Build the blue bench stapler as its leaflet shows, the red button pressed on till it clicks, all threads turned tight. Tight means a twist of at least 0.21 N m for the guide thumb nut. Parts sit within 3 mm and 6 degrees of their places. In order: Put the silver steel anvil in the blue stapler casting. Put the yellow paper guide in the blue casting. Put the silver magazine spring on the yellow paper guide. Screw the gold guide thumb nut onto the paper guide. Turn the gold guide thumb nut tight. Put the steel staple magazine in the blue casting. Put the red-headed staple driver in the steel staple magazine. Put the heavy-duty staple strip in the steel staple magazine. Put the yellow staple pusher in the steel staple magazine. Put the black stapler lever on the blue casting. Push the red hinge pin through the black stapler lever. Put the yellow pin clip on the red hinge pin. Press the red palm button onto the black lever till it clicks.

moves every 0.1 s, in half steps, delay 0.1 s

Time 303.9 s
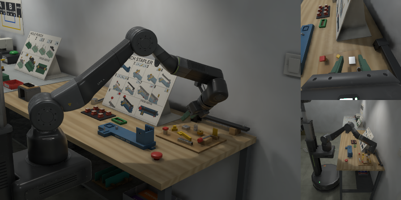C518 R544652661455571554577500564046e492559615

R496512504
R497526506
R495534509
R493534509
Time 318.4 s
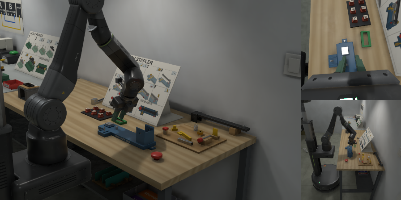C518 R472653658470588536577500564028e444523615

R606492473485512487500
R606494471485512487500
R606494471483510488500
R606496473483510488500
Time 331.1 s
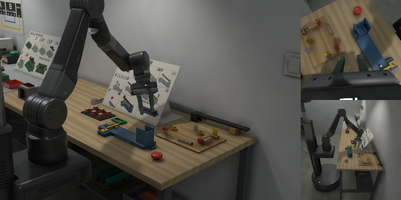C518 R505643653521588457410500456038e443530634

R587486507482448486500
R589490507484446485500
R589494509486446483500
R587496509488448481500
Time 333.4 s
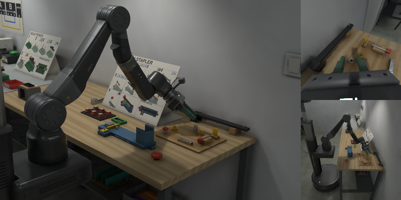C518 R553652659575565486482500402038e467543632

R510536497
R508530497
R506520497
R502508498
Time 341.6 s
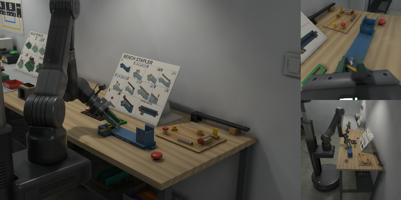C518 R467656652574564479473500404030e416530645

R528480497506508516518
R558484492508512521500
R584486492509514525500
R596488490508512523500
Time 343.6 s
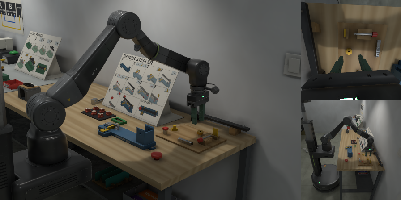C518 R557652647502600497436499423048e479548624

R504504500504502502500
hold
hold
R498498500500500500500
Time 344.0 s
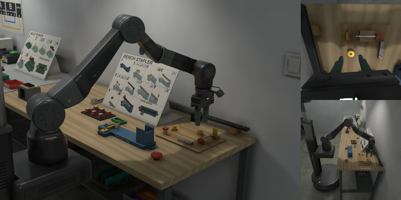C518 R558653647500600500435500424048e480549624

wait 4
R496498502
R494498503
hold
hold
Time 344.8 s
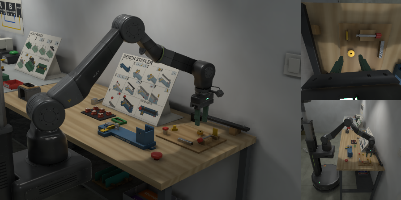C518 R558653647500600500435500424048e480549624

R498500498
R498512500
R496526500
R496536500
R496536500
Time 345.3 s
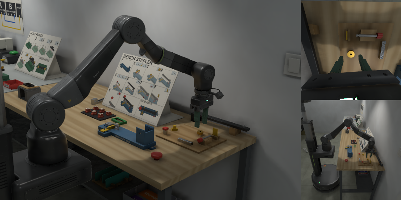C518 R557656647500600500435500424048e480550625

R498530500
R498520500
R498510498
hold
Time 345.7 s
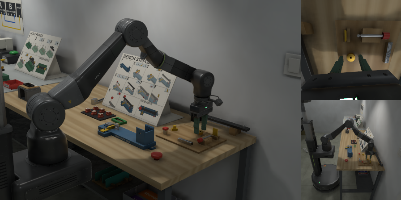C518 R557664647500600500435500424048e483553626

hold
R498498500500500500470
hold
hold
hold
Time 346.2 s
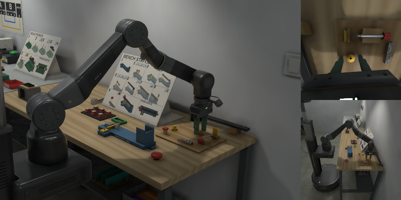C518 R557664647500600500435500424028e483554626

hold
hold
hold
R498498500500500500490
hold
R498500500
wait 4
R496486500
R488472499
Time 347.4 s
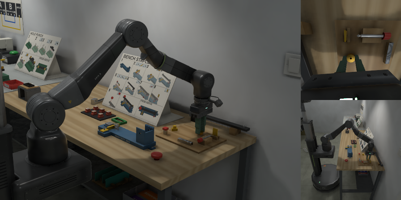C518 R557664647500600500435500424025e482553626

R460462500500502500500
R432464499
R412470501500502500500
R402476502500502500500
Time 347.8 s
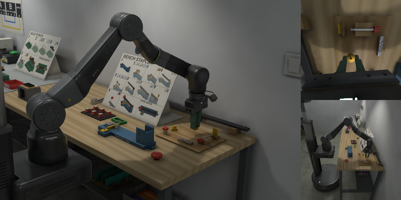C518 R547656647500600500435500424025e473542624

R398480500500504500500
R398484500
R398488500
R396490500500502502500
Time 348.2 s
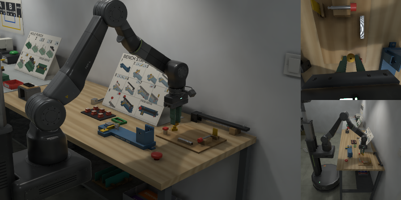C518 R525653647501600500433500426025e458531622

R395492498
R397492498500502500500
R398494500500502500500
R396496500500502500500
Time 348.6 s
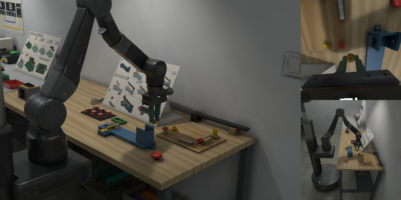C518 R502651647501600500432500427025e444523619

R396496500500502502500
R398496500500502502500
R398500500
R397502498500504500500
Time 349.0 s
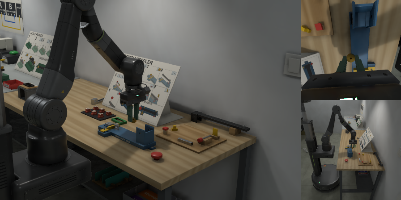C518 R479651647500600500431500428025e430518615

R405504499
R418506500500502502500
R434506499
R452508499500502502500
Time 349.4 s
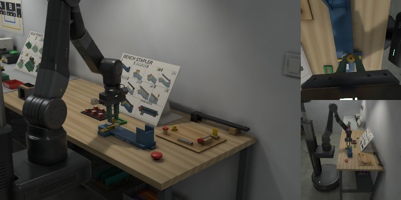C518 R459652647501600500429500429025e421516612

R470508499
R486506501
R494504501
hold
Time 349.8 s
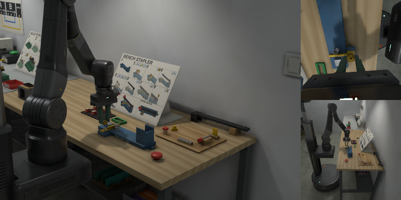C518 R453654647500600500429500430025e420516613

hold
R500500500
hold
hold
hold
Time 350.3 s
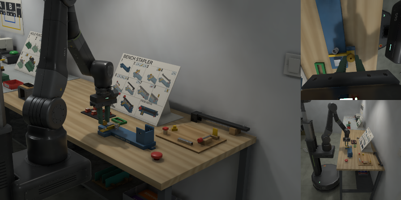C518 R453654647500600500429500430025e420516613

hold
R500500498
R502500498
R502500498
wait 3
R500502500
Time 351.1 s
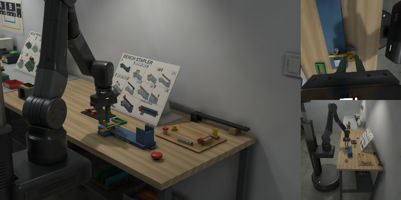C518 R453654647500600500429500430025e420516613

R500506500
R500508500
R500508500
R500508498
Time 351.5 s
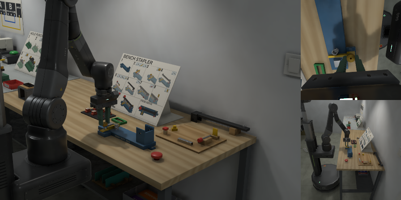C518 R453656647500600500429500430025e421517615

R500508498
R500510500
R500508500
R500506498
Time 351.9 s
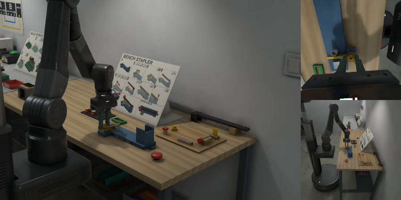C518 R453658647500600500429500430025e422518618

R500504498
R502504498500502500500
R500498498500500500500
hold
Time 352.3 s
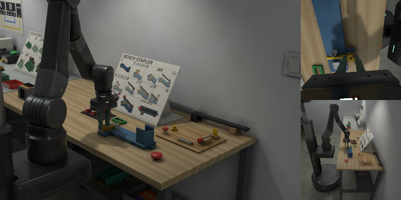C518 R453659647500600500428500430025e422518618

hold
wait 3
R502500498500546500504
R502500498500592500500
R502500498500606500500
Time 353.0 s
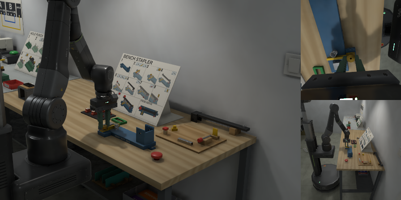C518 R453659647500600500414500449025e422518618

R502500498500606500500
R502500498500606500500
R502500498500608500500
R500500498500608500500
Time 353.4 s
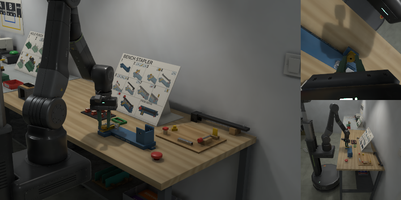C518 R453659647500600500404500527025e422518618

R500500498500606500500
R500500498500606500500
R500500498500606500500
R500500498500606500500
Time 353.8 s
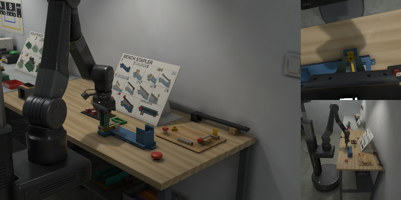C518 R453659647500600500454500589025e422518618

R500500500500606500500
R500500500500606500500
R500502500500606500500
R500502500500606500500
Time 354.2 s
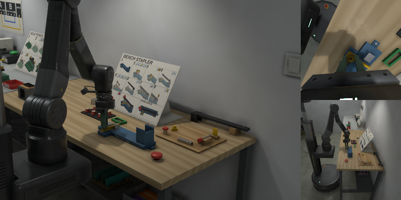C518 R453659647500600500523500597025e422518618

R500502500500606500500
R500502500500606500500
R500502500500606500500
R500502500500606500500
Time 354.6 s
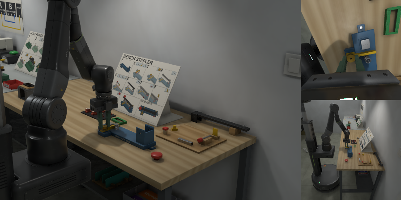C518 R453659647500600500591500541025e423518618

R500502500500600500500
R500502500500562498500
hold
R502502502500502500500
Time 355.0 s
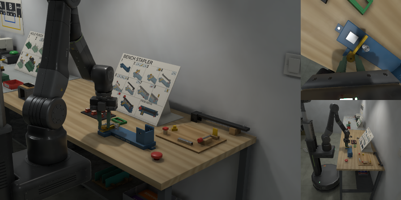C518 R453659647500600499599500486025e422518618

hold
hold
R500500500500500500500
hold
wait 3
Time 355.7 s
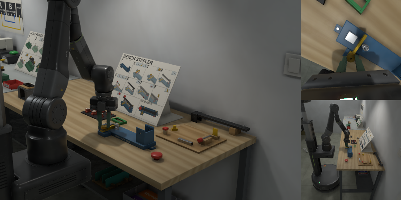C518 R453659647500600499599500484025e422518618

hold
hold
hold
R500500500500500500510
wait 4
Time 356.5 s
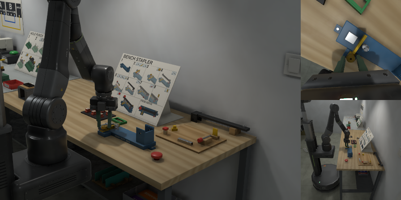C518 R453659647500600499599500484035e423518619

R500500498502472500500
R500500500502430500500
R500500500500404500500
R500500500500398500500
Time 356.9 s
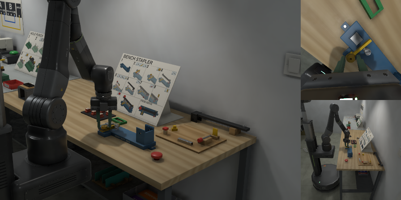C518 R453659647500600500596500529035e423518619

R500500500500398500500
R500500498500398500500
R500500498500398500500
R500500498500398500500
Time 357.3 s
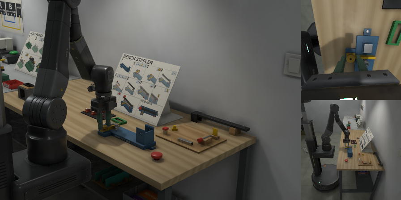C518 R453659647500600500547500588035e423518619

R500498500500398500500
R500498500500398500500
R500500498500398500500
R500500498500398500500
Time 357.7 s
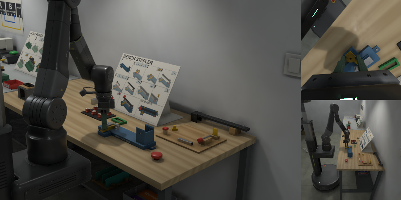C518 R453659647500600500471500596035e423518618

R500500500500398500500
R500500500500398500500
R500500498500398500500
R500498498500398500500
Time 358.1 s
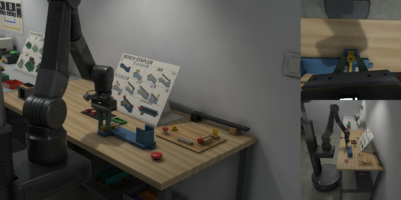C518 R453659647500600500412500548035e423518619

R500498498500398500500
R500500500500398500500
R500500500500398498500
R500500500500396498500
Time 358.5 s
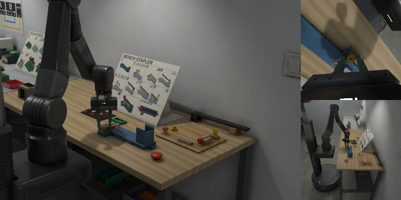C518 R454659647500600500404500472035e423518619

R498500498500396500500
R500500498500398500500
R500498498500398500500
R500498500500398500500
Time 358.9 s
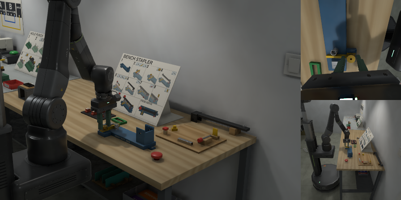C518 R453659647500600500453500412035e423518618

R500500500500398500500
R500500498500398500500
R500500498500398500500
R500498500500398500500
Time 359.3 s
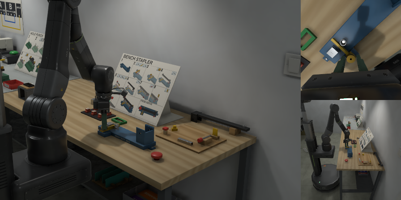C518 R453659647500600500529500404035e423518619

R500498500500426500500
R500500500500468500500
R500500498
R500500498500500500485
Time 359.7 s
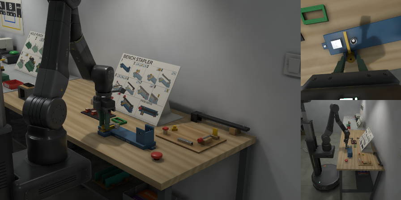C518 R453659647500600500559500419035e423518619

hold
hold
hold
hold
hold
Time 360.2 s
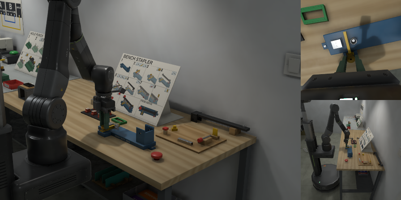C518 R453659647500600500559500419025e423518619

R500498498500500500493
R500498498500526500504
R500498498500568498500
R500498500500596498500
R500498500500602500500
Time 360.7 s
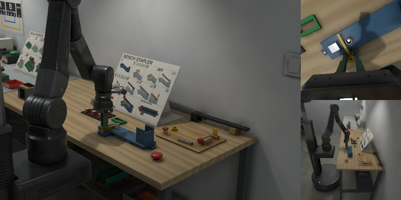C518 R453659647500600500519500402025e423518619

R500498500500602500500
R500498500500602500500
R500498500502602500500
R500498500500602500500
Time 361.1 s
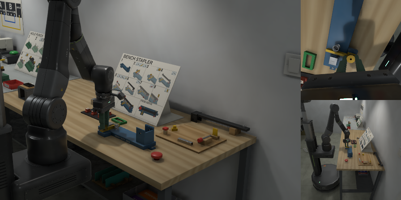C518 R453659647500600500452500412025e423518619

R500498500500602500500
R500498500502604500500
R500498500500604500500
R500498500500602500500
